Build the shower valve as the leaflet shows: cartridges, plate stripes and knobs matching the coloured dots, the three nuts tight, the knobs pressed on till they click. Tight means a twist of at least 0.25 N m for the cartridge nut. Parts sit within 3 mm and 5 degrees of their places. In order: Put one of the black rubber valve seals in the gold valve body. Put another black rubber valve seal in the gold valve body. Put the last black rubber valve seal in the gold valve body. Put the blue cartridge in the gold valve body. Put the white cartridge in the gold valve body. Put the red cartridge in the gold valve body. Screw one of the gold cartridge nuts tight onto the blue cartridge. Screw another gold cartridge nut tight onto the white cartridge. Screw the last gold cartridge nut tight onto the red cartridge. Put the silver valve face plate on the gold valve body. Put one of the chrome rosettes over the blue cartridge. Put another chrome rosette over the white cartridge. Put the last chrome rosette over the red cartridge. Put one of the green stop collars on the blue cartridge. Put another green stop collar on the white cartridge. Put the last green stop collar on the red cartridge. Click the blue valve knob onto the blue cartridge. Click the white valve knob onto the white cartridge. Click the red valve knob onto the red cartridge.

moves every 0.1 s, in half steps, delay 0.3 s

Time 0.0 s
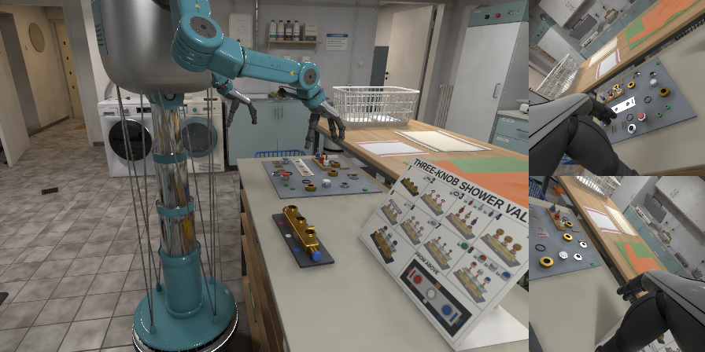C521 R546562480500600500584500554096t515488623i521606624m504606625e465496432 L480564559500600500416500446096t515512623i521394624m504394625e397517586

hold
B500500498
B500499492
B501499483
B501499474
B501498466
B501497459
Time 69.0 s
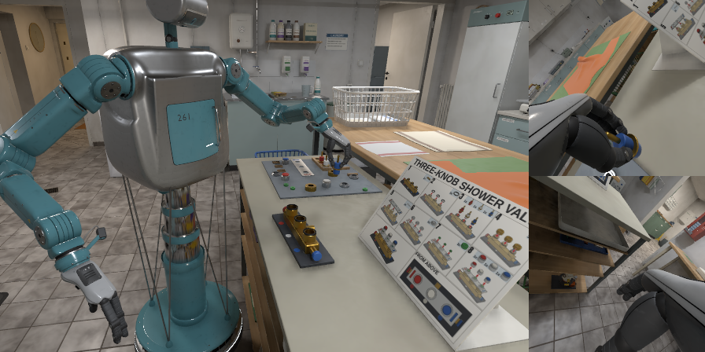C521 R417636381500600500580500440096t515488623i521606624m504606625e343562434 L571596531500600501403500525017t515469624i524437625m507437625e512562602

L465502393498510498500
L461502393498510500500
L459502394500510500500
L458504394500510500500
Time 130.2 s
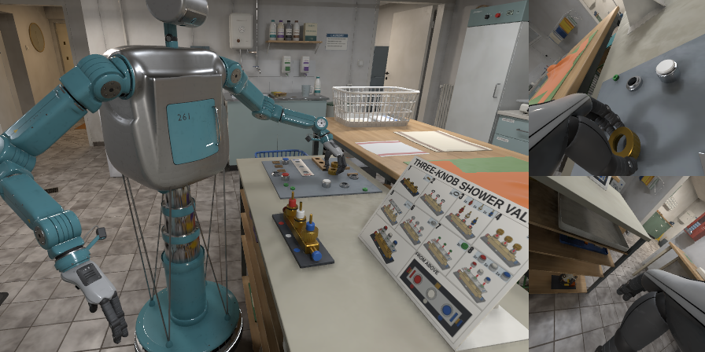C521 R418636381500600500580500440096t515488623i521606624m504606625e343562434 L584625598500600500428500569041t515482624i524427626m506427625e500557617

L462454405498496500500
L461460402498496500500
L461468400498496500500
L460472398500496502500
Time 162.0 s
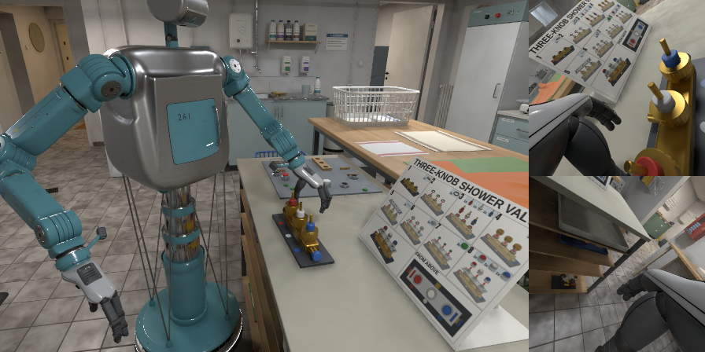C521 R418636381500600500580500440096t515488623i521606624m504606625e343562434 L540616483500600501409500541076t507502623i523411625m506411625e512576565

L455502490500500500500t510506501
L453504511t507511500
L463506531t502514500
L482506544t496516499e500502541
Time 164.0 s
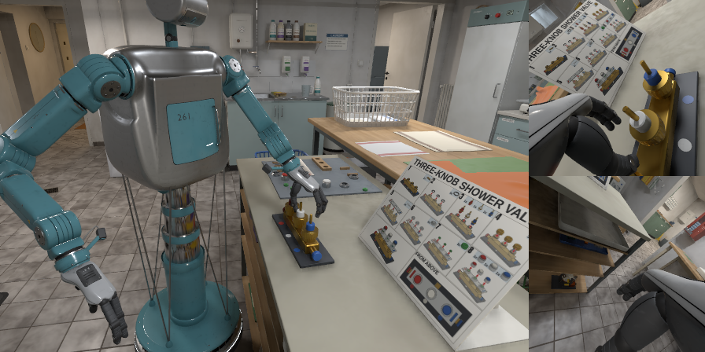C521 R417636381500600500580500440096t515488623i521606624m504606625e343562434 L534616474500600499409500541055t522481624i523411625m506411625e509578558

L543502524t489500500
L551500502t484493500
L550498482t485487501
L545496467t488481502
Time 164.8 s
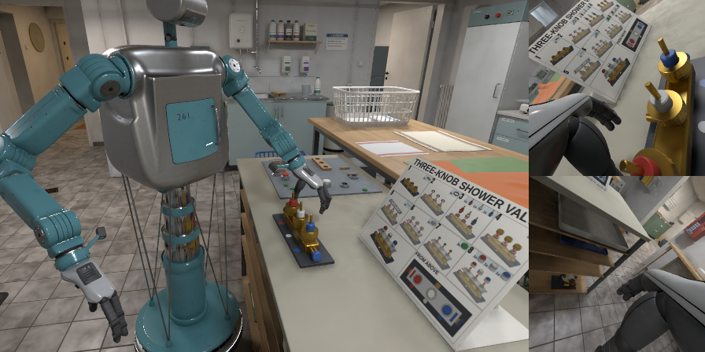C521 R418636381500600500580500440096t515488623i521606624m504606625e343562434 L541617481500600501409500541077t503503622i523411625m506411625e512576564

L451504501t510509502
L450506518t511515502e489512518
L463510540t506521501
L475510552t499524500
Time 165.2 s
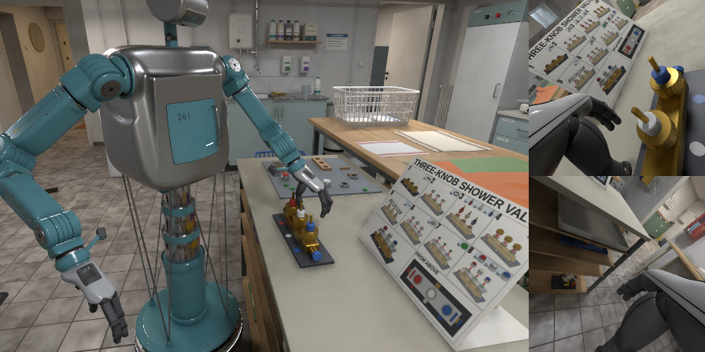C521 R418636381500600500580500440096t515488623i521606624m504606625e343562434 L539616474501600500409500541054t507480622i523411625m506411625e511576557

L472508548t493523499
L459508540t486526499
L467508529t484525498
Lt491501500
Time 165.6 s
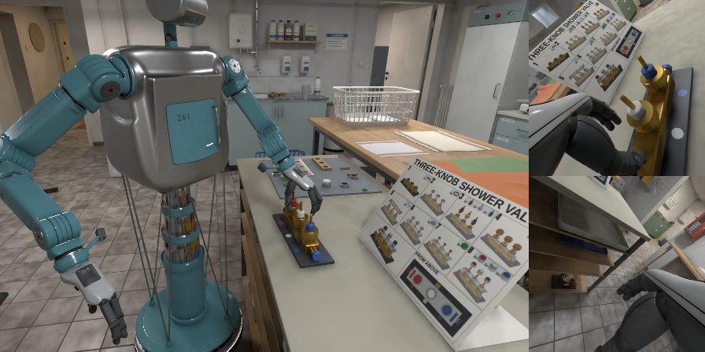C521 R417636381500600500580500440096t515488623i521606624m504606625e343562434 L532616478500600499409501540056t532482623i523411625m506411625e509578562

L500502498t495491501
Lt498489502
Lt500495501i500503500m500503500
Lt500494500i500505500m500505500
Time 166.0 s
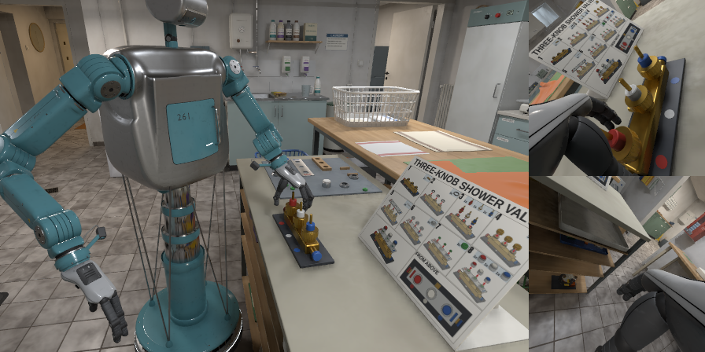C521 R417636381500600500580500440096t515488623i521606624m504606625e343562434 L526617483500600500409500541081t517507623i523411625m506411625e507580566

Lt500495500i500505500m500505500
Lt500495500i500505500m500505500
Lt500495500i500505500m500505500
Lt500495500i500505500m500505500
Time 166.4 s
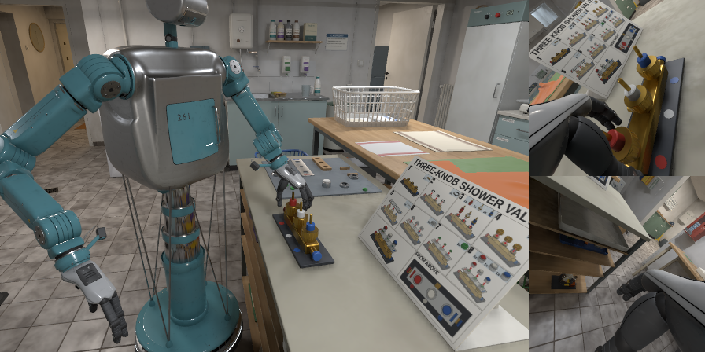C521 R417636381500600500580500440096t515488623i521606624m504606625e343562434 L526617483500600500409500541068t515497624i523414625m506414625e507580566

Lt500495500i500505500m500505500
Lt500495500i500505500m500505500
Lt500495500i500505500m500505500
Lt500496500i500505500m500505500
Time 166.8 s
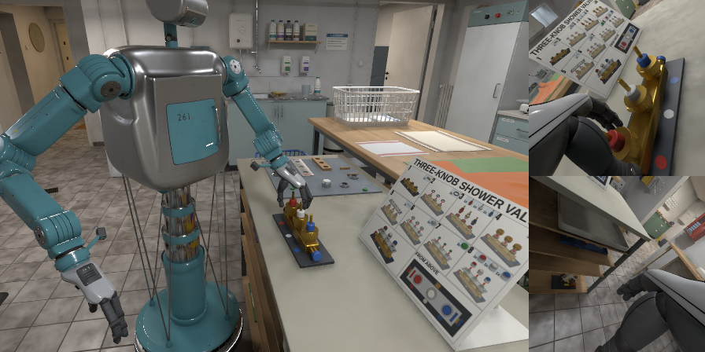C521 R417636381500600500580500440096t515488623i521606624m504606625e343562434 L526617483500600500409500541055t515490624i523420625m506420625e507580566

Lt500496500i500502500m500501500
Lt500501500
Lt501486498i500507499m500507498
Lt502471493i499515497m499515496
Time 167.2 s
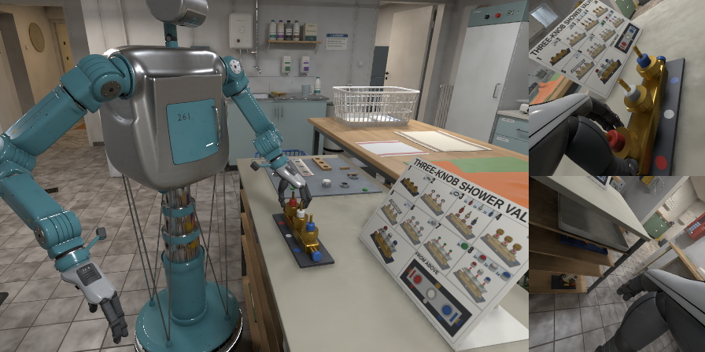C521 R418636381500600500580500440096t515488623i521606624m504606625e343562434 L526617483500600500409500541044t515485624i523426626m506426625e507580566

L498500500500502500500t504461487i498521494m499520493
L498500500500512500500
L498498500500522500500t504461487i497522494m500520493
L500498500500528500500
L500500498500530500500
L498500498498530500500
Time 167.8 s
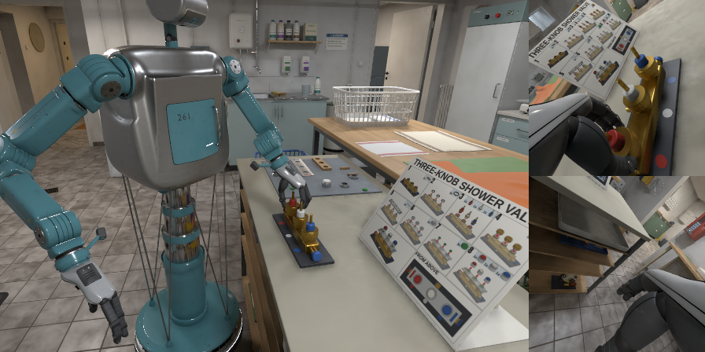C521 R417636381500600500580500440096t515488623i521606624m504606625e343562434 L526617483500600500410500544039t516481624i524427625m505427625e508579567

L496498499498528500500t497461486
L495498497500524500500
L495500497500518500500
L495500497498514500500t492462486e512488508
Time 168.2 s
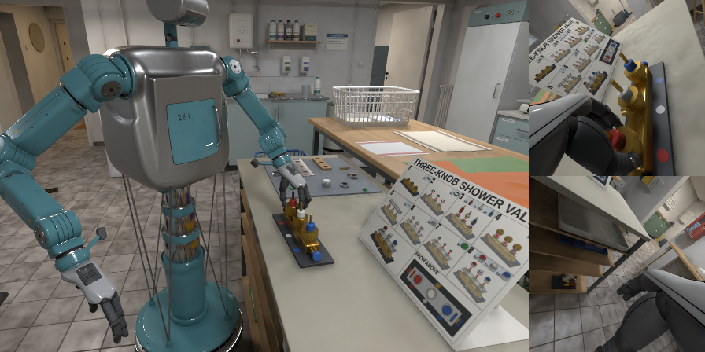C521 R418636381500600500580500440096t515488623i521606624m504606625e343562434 L526617484500600500422500563038t522481624i523427626m505429625e511577572

L498500500500496500500
hold
Lt491462486
hold
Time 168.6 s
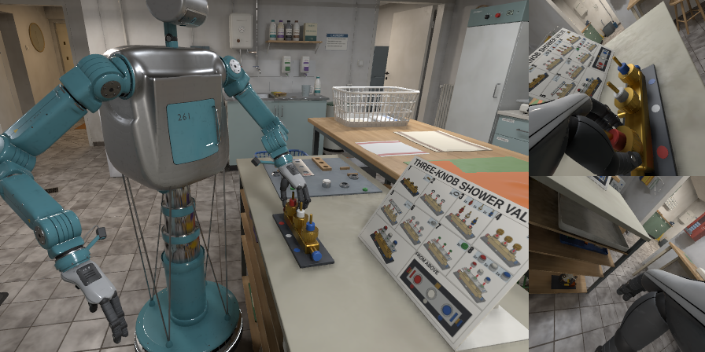C521 R418636381500600500580500440096t515488623i521606624m504606625e343562434 L526617484500600500428500569038t523480624i523427626m504429625e513574574

L500500500
Lt495480496i499512498m501510497
L500498500t501500500i500501500m500501500
Lt500501500i500499500m500499500
Lt499501500i500499500m500498500
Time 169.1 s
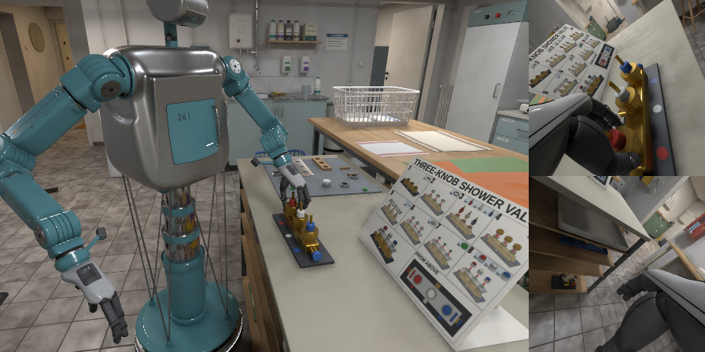C521 R417636381500600500580500440096t515488623i521606624m504606625e343562434 L526617484500600501425500566038t521481624i523427626m504429625e513575573

Lt499501500i500498500m500498500
Lt499502500i500498500m500498500
Lt497507499i500492499m501492499
Lt496507499m502489499
Lt496505500i500495500m502493500
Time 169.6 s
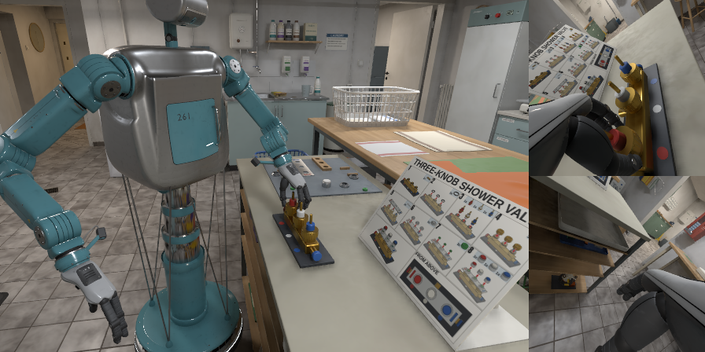C521 R417636381500600500580500440096t515488623i521606624m504606625e343562434 L526617484500600501426500567044t522483625i523424626m504426626e513575573

Lt497501500i500499500m501498500
hold
L500498500t498499500
L500488500
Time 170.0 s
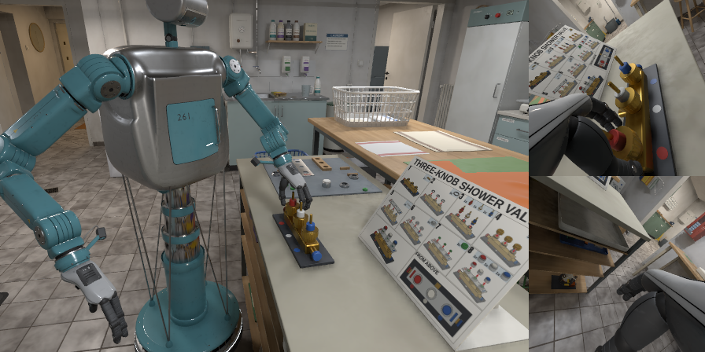C521 R417636381500600500580500440096t515488623i521606624m504606625e343562434 L526616484500600501426500567059t518490624i524416625m506416625e513575573

L500472500
L500452500
L500432500
L500432500
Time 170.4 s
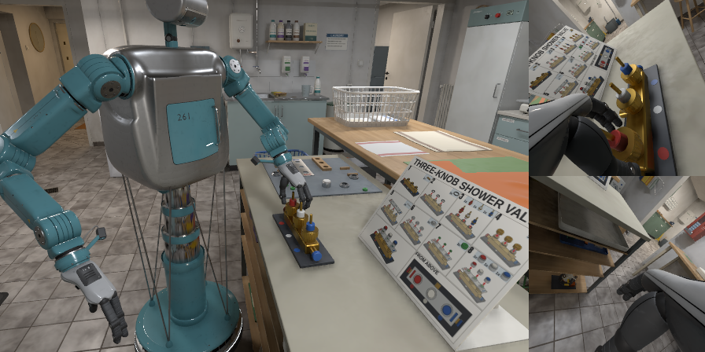C521 R417636381500600500580500440096t515488623i521606624m504606625e343562434 L526615484500600501426500567058t515490624i524417625m506416625e513575573

L500450498
L500472498
L500488500
hold
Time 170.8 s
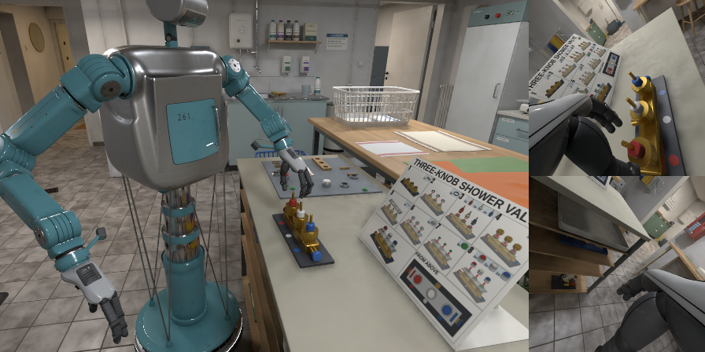C521 R417636381500600500580500440096t515488623i521606624m504606625e343562434 L526602484501600500426500567058t515490624i524417625m506416625e516572571

hold
hold
L500500498e485514497
Le460536491
Le440550485
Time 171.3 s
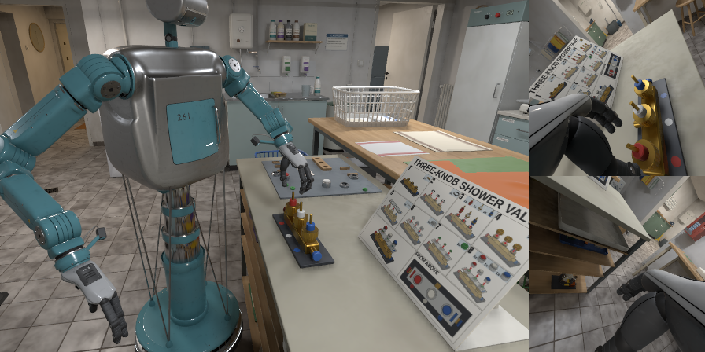C521 R417636381500600500580500440096t515488623i521606624m504606625e343562434 L526600484500600501426500567058t515490624i524417625m506416625e517571570

L500500500500500500500e431552480
L500500500e426548475
Le423542470
Le420536464
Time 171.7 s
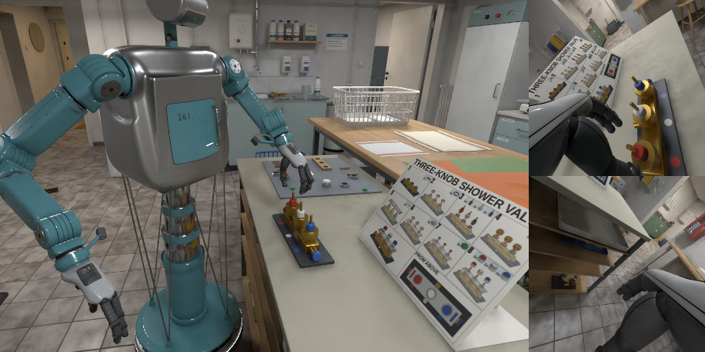C521 R417636381500600500580500440096t515488623i521606624m504606625e343562434 L526599483500600500426500567058t515490624i524417625m506416625e510578568

Le429528467
hold
hold
hold
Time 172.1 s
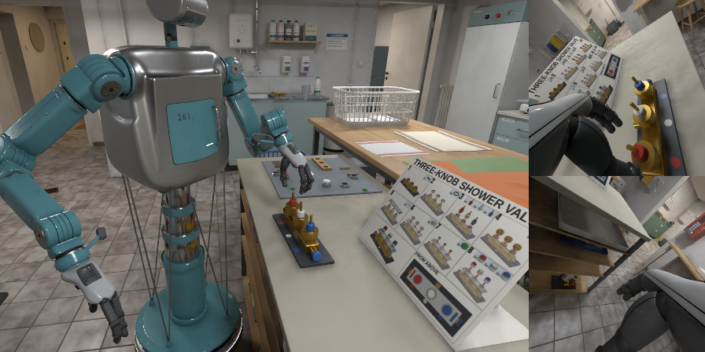C521 R417636381500600500580500440096t515488623i521606624m504606625e343562434 L526599483500600500426500567058t515490624i524417625m506416625e494587562

L510500508500498500500t500505500i500495500m500495500
L522498518500496500500e518496519
L539498535500492500500e533490536
L556498550500490500500e531488545
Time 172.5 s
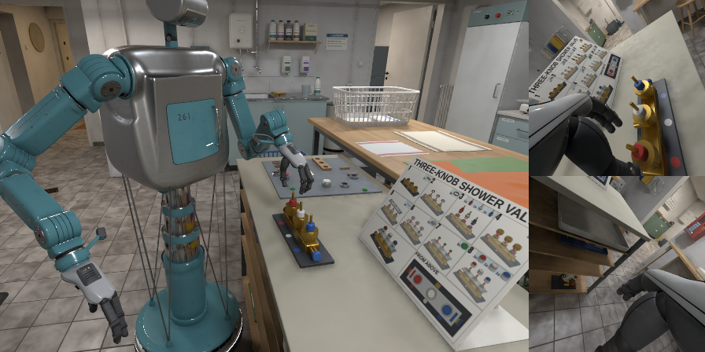C521 R417636381500600500580500440096t515488623i521606624m504606625e343562434 L526600483500600500426500567058t515490624i524417625m506416625e489588559

L568500567500486500500e522488551
L573502576500486500500
L575502582500484500500
L571504584500482500500
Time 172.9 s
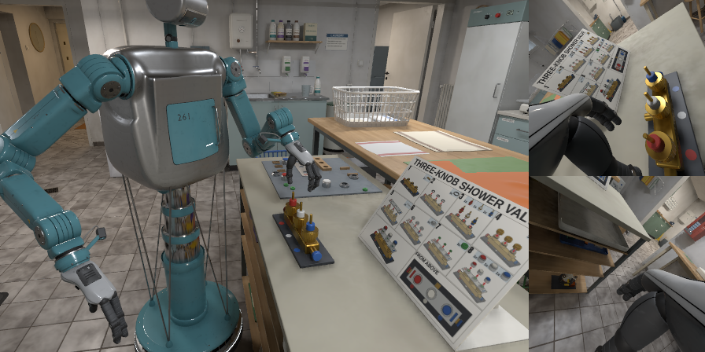C521 R418636381500600500580500440096t515488623i521606624m504606625e343562434 L534599490500600500423500563067t515494624i524412625m506412625e494586566

L565504587500482500500
L562504590500482500500
L557504595500482500500
L551506598500482498500
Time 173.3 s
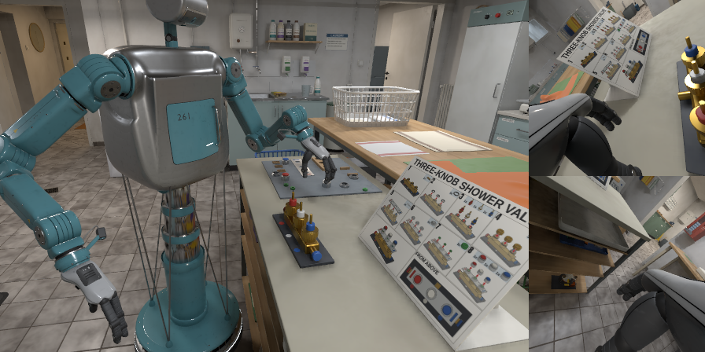C521 R418636381500600500580500440096t515488623i521606624m504606625e343562434 L549600507500600500416500554067t515494624i524412625m506411625e497584577

L545506599500482498500
L538508603502482500500
L530508606502480500500
L524508607500480500500
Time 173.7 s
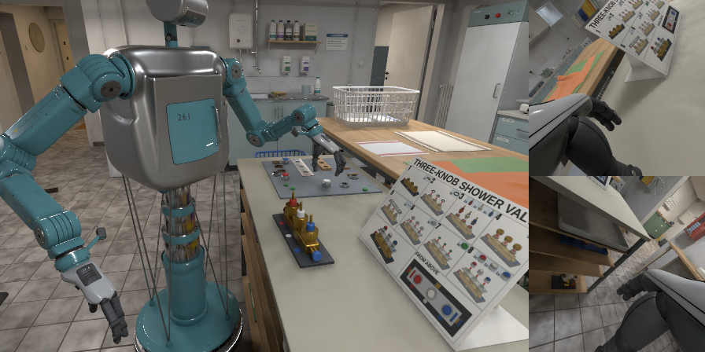C521 R418636381500600500580500440096t515488623i521606624m504606625e343562434 L561601527500600500409500543068t515494624i524412625m506411625e496581589

L517510609500480500500
L508510608500480500500
L500510610502480500500
L494512609502482500500
